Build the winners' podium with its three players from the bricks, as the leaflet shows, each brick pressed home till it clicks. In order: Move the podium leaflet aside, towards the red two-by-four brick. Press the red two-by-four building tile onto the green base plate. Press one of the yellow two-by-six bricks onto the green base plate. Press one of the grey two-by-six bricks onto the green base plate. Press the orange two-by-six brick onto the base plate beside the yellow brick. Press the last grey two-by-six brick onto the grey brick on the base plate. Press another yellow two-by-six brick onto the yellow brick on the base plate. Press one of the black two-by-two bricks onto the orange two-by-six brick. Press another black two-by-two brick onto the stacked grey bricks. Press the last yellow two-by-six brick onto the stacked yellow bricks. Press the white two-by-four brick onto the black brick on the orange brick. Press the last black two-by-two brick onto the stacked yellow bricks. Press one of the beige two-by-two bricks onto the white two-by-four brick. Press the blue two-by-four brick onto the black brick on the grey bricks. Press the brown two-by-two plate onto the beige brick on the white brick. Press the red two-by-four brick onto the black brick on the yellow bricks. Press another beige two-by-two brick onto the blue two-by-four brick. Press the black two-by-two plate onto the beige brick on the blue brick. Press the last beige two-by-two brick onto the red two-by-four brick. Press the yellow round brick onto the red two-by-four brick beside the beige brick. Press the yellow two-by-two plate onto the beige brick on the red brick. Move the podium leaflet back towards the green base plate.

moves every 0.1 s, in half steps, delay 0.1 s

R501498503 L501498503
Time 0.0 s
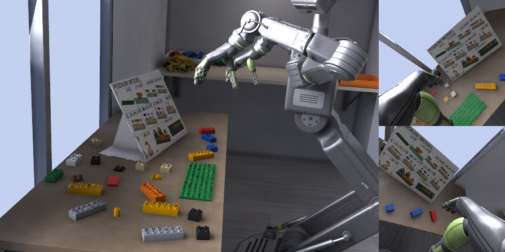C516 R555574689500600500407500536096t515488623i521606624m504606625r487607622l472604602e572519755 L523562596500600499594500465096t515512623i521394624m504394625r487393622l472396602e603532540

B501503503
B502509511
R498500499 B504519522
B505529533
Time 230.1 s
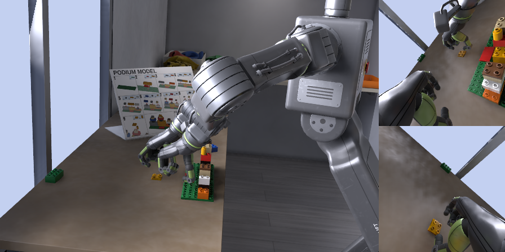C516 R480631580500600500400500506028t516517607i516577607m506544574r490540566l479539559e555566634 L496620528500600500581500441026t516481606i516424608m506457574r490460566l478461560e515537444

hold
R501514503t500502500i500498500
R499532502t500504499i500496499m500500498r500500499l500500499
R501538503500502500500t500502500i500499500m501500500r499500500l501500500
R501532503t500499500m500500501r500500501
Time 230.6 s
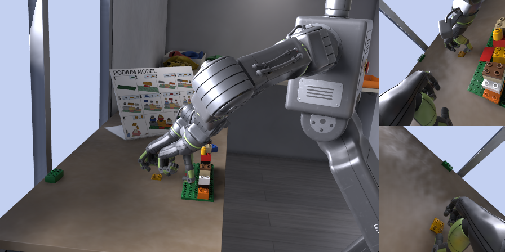C516 R479637580500600500400500507024t516520606i516574607m506544573r490540565l479539559e556568632 L496620528500600500581500441026t516481606i516424608m506457574r490460566l478461560e515537444

R502522501t500499501m500500501r500500501l500500501
R503510499t501504500i501496501
R502502501
R501502503i500495500
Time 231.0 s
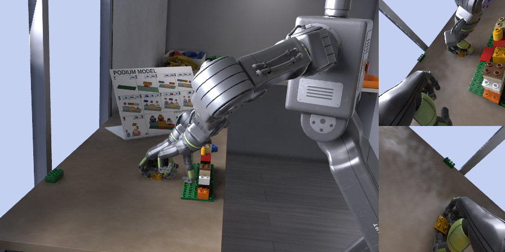C516 R479640580500600500400500507021t517522606i517572608m506544574r490540566l478539560e557570630 L496620528500600500581500441026t516481606i516424608m506457574r490460566l478461560e515537444

R502500501t500502500i500495500
Ri500495500
Rt500502500i500495500
Rt500503500i500498500
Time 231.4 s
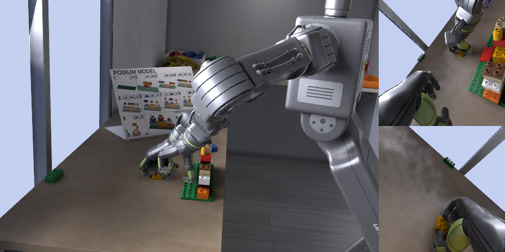C516 R479640580500600500400500507017t517524607i517567608m506544574r490540566l478539560e557570630 L496620528500600500581500441026t516481606i516424608m506457574r490460566l478461560e515537444

Rt500502499i500497499r500500499l500500499
Rt500506498i501494498m500500497r500500497l501500497
Rt501509497i502491496
Rm500500497r500500497
R501492503t501510497i502489496m500500497r500500497l501500498
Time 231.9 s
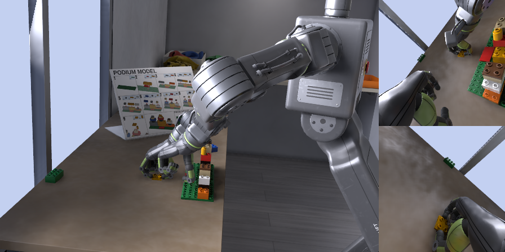C516 R479640580500600500400500507015t517525606i518567608m506544571r490540563l479539557e557570630 L496620528500600500581500441026t516481606i516424608m506457574r490460566l478461560e515537444

R501482503m500500497l501500498
R502464501m500500497r500500497l500500498
R502444501t501510496m500500497r500500497l500500498e490474518
R502420501e486462525
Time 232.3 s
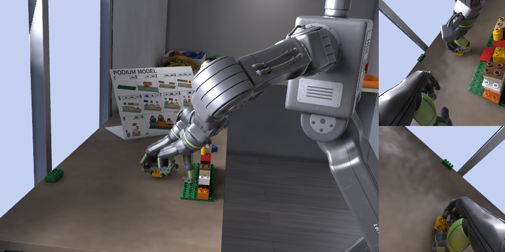C516 R479634580500600500400500507015t517525607i518567608m506544567r490540560l479539555e556567633 L496620528500600500581500441026t516481606i516424608m506457574r490460566l478461560e515537444

R503402503m500500497r500501497l500501498e485456527
R506390502e485452527
R515392500e488452525
R542408499m500501498r499501499l500501498
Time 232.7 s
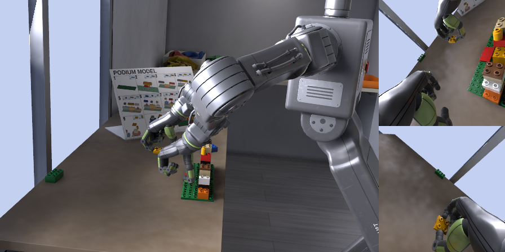C516 R481612580500600500400500507015t518525607i518567608m506544565r491541557l479540553e553558639 L496620528500600500581500441026t516481606i516424608m506457574r490460566l478461560e515537444

R573430496500502500500
R596462495
R609486495500504500500r500501499e526510529
R607502494e526516523
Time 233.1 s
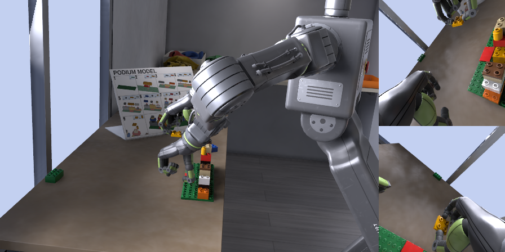C516 R499602579499600500400499509016t518525607i518567608m506545563r490542556l478541551e558557646 L496620528500600500581500441026t516481606i516424608m506457574r490460566l478461560e515537444

R599508494501504498500e525520514
R578510493e518518508
R554512496
R532514498
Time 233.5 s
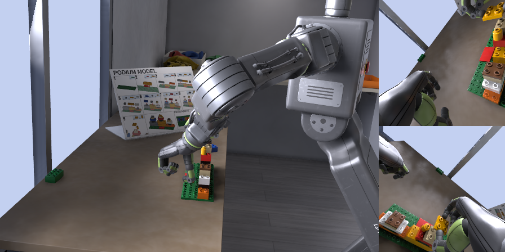C516 R515605578499600500401499510016t518525607i518567608m506545563r490542556l478541551e562560649 L496620528500600500581500441026t516481606i516424608m506457574r490460566l478461560e515537444

R517510499
R508506501
hold
R504500501
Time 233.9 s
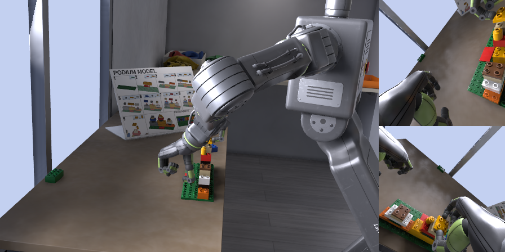C516 R517606578500600500401500510016t518525607i518567608m506545563r490542556l478541551e563562649 L496620528500600500581500441026t516481606i516424608m506457574r490460566l478461560e515537444

hold
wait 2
R501504503492496499500
R501508504487492500500
R501508504490494499500
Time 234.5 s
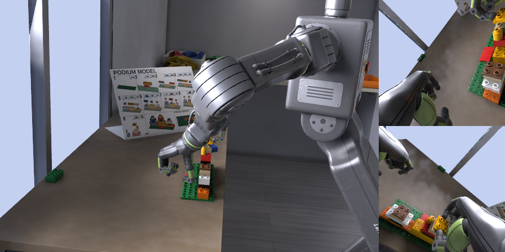C516 R517607578500600497400501508016t518525607i518567608m506545563r490542556l478541551e566562651 L496620527500600500581500441026t516481606i516424608m506457574r490460566l478461560e515537444

R501508503
R502508501
R504506499
R504502499499500502500
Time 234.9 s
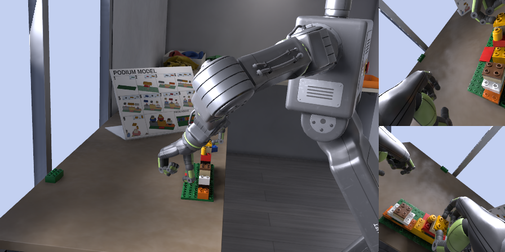C516 R517609578501600494400501507016t518525607i518567608m506545563r490542556l478541551e567563652 L496620528500600500581500441026t516481606i516424608m506457574r490460566l478461560e515537444

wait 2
R504500501t500508497i501491496
R504498501t500503499i500497499
Rt500499500i500501500
R502496501t500496500i500503500
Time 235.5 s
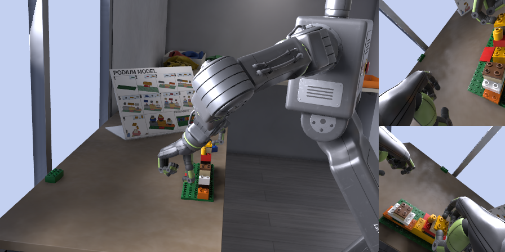C516 R517609578500600494400501506016t517525607i517567608m506545563r490542556l478541551e567563652 L496620527500600500581500441026t516481606i516424608m506457574r490460566l478461560e515537444

R502488501t500494500i500505500
R502482501502500501500t499494500i499507500m500499505r500500503l500500503
R503478499506500500500t499498500i499504500m500498507r500499504l500499503
R506478495510500501500t500506500i500495500m500499510r500498510l501498508
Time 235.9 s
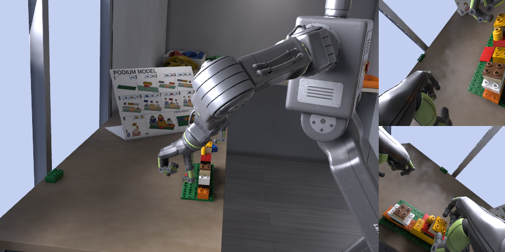C516 R517606578500600496400501507025t517519607i517574608m506543567r490542558l478541553e566562652 L496620528500600500581500441026t516481606i516424608m506457574r490460566l478461560e515537444

R504484495510500501500t500505499i500494499
R503490499t500505499i500494499r500499505
R501496503t500503500i501495500
R503500503t500502500i500495500
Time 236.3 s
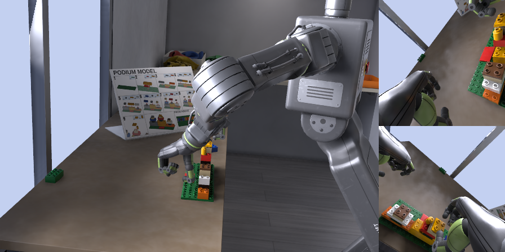C516 R517604577500600500400500507015t517525606i517567608m506543574r490540566l479539559e563561650 L496620527500600500581500441026t516481606i516424608m506457574r490460566l478461560e515537444

R504504501t500502500i500495500
Rt501503500i501495500
R502502501t501503500i501495500
R502502501t501504500i501495500
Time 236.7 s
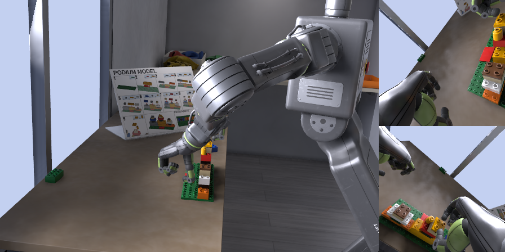C516 R518605578500600500400500507009t518528607i518561608m506543574r490540566l479539559e564561650 L496620528500600500581500441026t516481606i516424608m506457574r490460566l478461560e515537444

R502502501t500504500i500495500
R502502501t500504500i500495500
R502506501t500504500i501495500
R504510501t500504500i501495500
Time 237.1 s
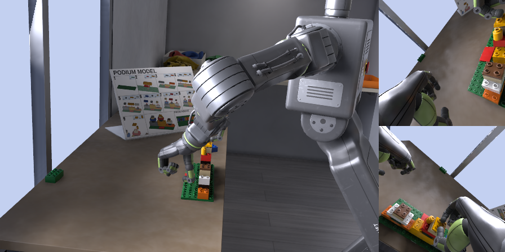C516 R518606577500600500400500507001t518533607i519555608m506543574r490540566l479539559e564562650 L496620528500600500581500441026t516481606i516424608m506457574r490460566l478461560e515537444

R504512501t500504500e502500501
R506516500t500504500i500498500e502502501
R506520500t500503500
R508522502t500503501
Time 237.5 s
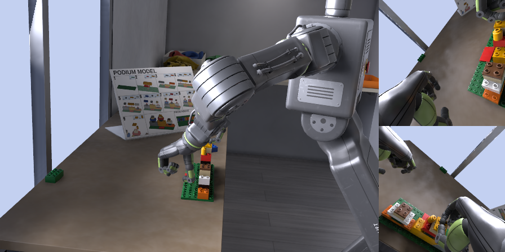C516 R518608577499600500400499506000t517538605i520551606m506543574r490540566l479539559e564562650 L496620528500600500581500441026t516481606i516424608m506457574r490460566l478461560e515537444

R508522502
Rt501503501
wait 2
R503502503t501493501i498512502
R501484503t501492502i498514503
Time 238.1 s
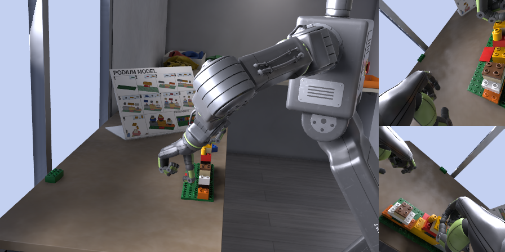C516 R518608577499600499400499507000t517539605i520551606m506543574r490540566l479539559e564562650 L496620528500600500581500441026t516481606i516424608m506457574r490460566l478461560e515537444

R497472503t501491501i498514502
R499466502t500493500i499508500
R504470501t498486500i498513499
R504476501i498510500
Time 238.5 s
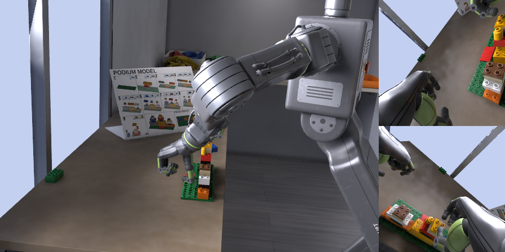C516 R517603578500600500400500507011t518529606i517567608m506543574r490540566l479539559e563560650 L495620528500600500581500441026t516481606i516424608m506457574r490460566l478461560e515537444

Rt499491501i499507500
R502494501t500497500
hold
hold
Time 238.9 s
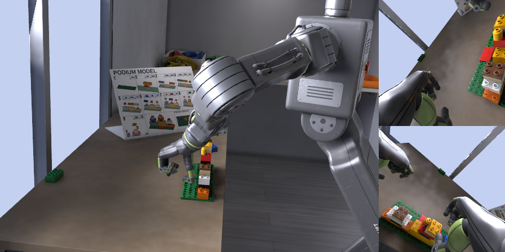C516 R518601577500600500400500507026t517518607i516576608m506543574r490540566l479539559e562559650 L496620528500600500581500441026t516481606i516424608m506457574r490460566l478461560e515537444

B500500499
B504497493
B510492483
B516485471
B522479459
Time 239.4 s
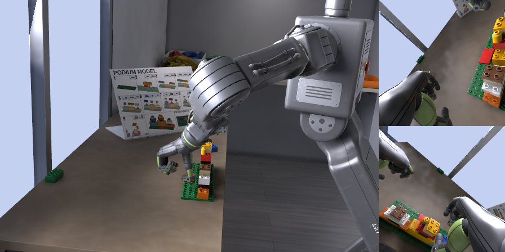C516 R518600582500600501400500510026t517518607i516576608m506543574r490540566l479539559e566559656 L494620533500600500579500438026t516481606i516424608m506457574r490460566l478461560e508537453

B529474448
B533469439
B536465432
L502498501 B539462427
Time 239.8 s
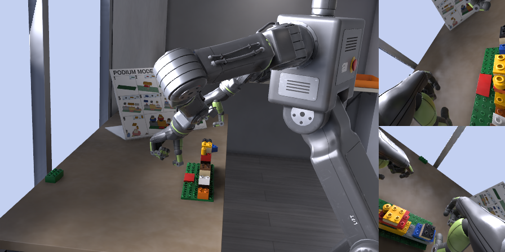C516 R518601613500600500403500526026t517518607i516576608m506543574r490540566l479539559e579559678 L487620568500600500568500426026t516481606i516424608m506457574r490460566l478461560e487537489

B541460424
B541459422
B541460422
B539462426
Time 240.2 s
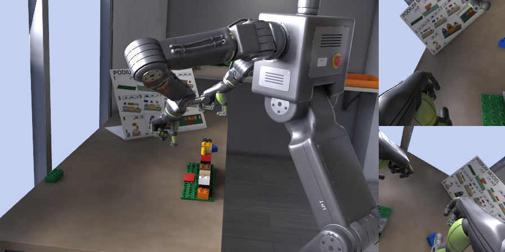C516 R528601653500600500412500547026t517518607i516576608m506543574r490540566l479539559e602559703 L487620617500600500549500413026t516481606i516424608m506457574r490460566l478461560e469537540

B537464431
B534467437
R503498497 B530472445
B524478455
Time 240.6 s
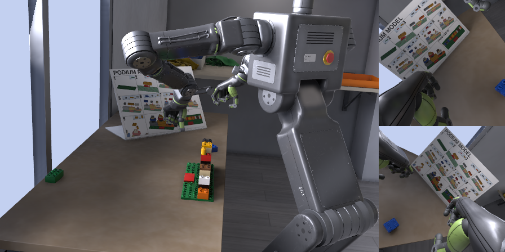C516 R543601686500600500423500564026t517518607i516576608m506543574r490540566l479539559e624559719 L496620658500600500531500405026t516481606i516424608m506457574r490460566l478461560e463537583

B518483466
B512489478
B506496490
hold
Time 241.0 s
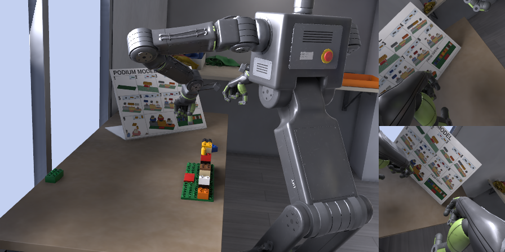C516 R553601699500600500429500571026t517518607i516576608m506543574r490540566l479539559e634559724 L504619676500600499522500402026t516481606i516424608m506457574r490460566l478461560e463537601

hold
hold
hold
hold
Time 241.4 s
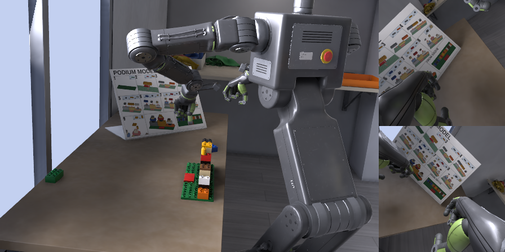C516 R552601698500600500429500570026t517518607i516576608m506543574r490540566l479539559e634559724 L503620675500600500522500402026t516481606i516424608m506457574r490460566l478461560e463537600

hold
hold
hold
hold
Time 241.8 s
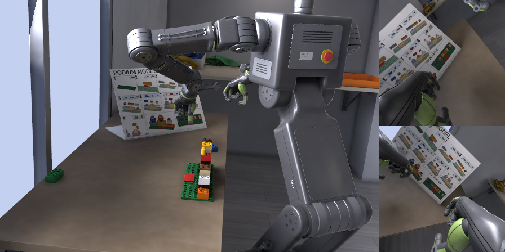C516 R552601699500600500429500571026t517518607i516576608m506543574r490540566l479539559e634559724 L503620676500600500522500402026t516481606i516424608m506457574r490460566l478461560e463537600

hold
Lt500502503i500497505m500500503
Lt501508512i501489514m499496520
Lt502519517i503478517m499474543
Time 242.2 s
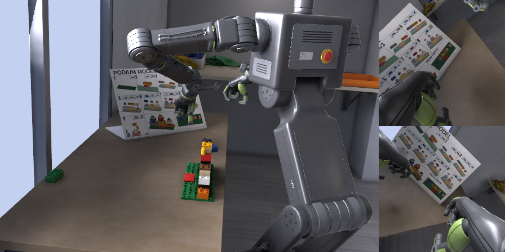C516 R552601699500600500429500571026t517518607i516576608m506543574r490540566l479539559e634559724 L503620676500600500522500402030t517484611i516420614m506457580r490460566l478461560e463537601

Lt499526513i506476511m500451545
Lt498522505i506483502m501443529
Lt499511500i505493499m501466509
Lt499505499m501481500
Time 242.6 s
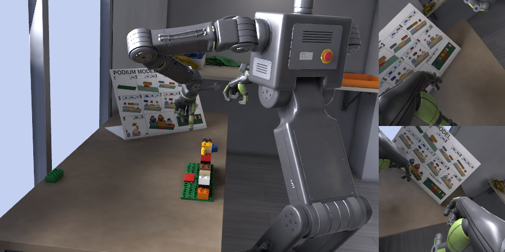C516 R552601699500600500429500571026t517518607i516576608m506543574r490540566l479539559e634559724 L503620676500600500522500402096t516510624i523395624m506401626r490460566l478461560e463537601

Li501499500
hold
Lm500498500
L499494502t500493501i500510501m500508500
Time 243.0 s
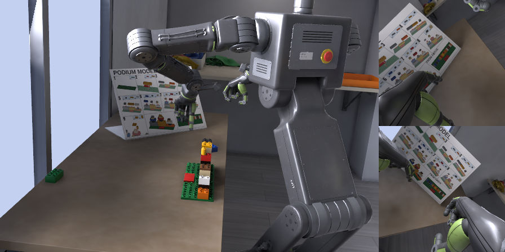C516 R552601699500600500429500571026t517518607i516576608m506543574r490540566l479539559e634559724 L503620676500600500522500402096t515512623i524394624m506394625r490460566l478461560e463537601

L491478514498496499500t500488501i500512501m500513500
L483458528496492499500t500486501i500513500m500512500
L472438541492490499500t500487500i500511500m500512500
L465426550490488499500t500487500i500512500m500512500
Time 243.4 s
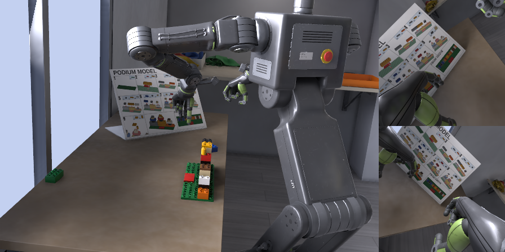C516 R552601699500600500429500571026t517518607i516576608m506543574r490540566l479539559e634559724 L499612681501600497527497404074t515498624i524410625m506408625r490460566l478461560e462534602

L462418555490486497500t500487500i500513500m500512500
L461416557490484497500t500487500i500512500m500512500
L461414557490484497500t500497500i500501500m500501500
L462414555489486496500t500491499i499503499m500504499r500499499l501499498e498466546
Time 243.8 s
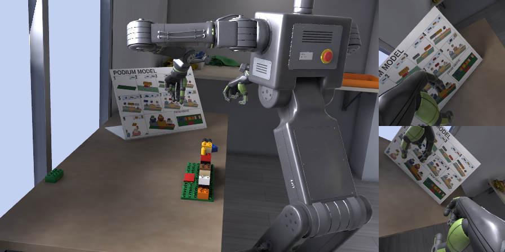C516 R552601699500600500429500571026t517518607i516576608m506543574r490540566l479539559e634559724 L490595693504599490537489408046t515484624i524423625m506422625r490460566l478461560e462528609

L462416555489486494500t500498500i500502500m500504500r500499500l501500500e499466548
L461414557491484495500t500497500i500504500m500505500r500500501e506468554
L461416557491484495500t500499500i500501500m500500501r500500501e506468552
L461416557490486497500t500490498i500504499m500503499r500500499l500500498
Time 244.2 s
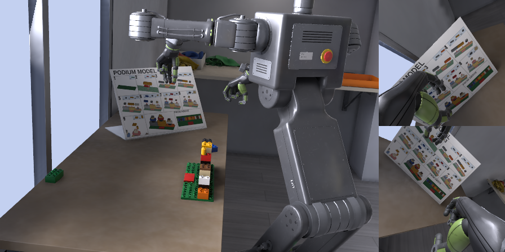C516 R552601699500600500429500571026t517518607i516576608m506543574r490540566l479539559e634559724 L481577705510598483547480414041t515481624i524425625m506425625r490460566l479461560e462521620

L459416556490486497500t499500500i500500501m500501500r500499500l500500499
L459414556491484495500t500496499i500503500m500504499r500500499
L459416556493484496500t500505501i500499500m500500501r500500501l500500501
L461416557493486496500i500499500
